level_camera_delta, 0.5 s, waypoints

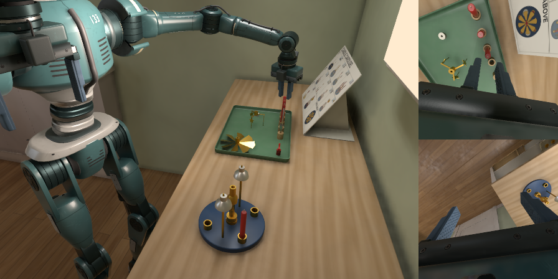R -265 194 415, 0 100 0, 56 0 83, 110. L 295 447 1046, 9 99 9, 69 0 -72, 26. Base. Camera 598, -1 53 85, 100 1 0

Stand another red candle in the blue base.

R500500500 L504557504500500499500 B500500500
